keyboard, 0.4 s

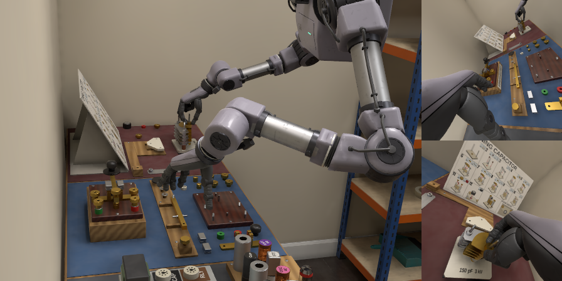R -52 611 1883, -4 100 -1, -100 -4 7, 13, tips 15 32 124, 22 60 125, 5 59 125, -12 43 56, -28 40 51. L -17 532 1093, -3 100 4, 67 5 -74, 96, tips 15 12 123, 26 -105 124, 5 -106 125, -16 -106 122, -40 -102 103. Base. Camera 721, 2 34 94, 100 -5 0

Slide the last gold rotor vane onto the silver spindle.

R> f4 x12
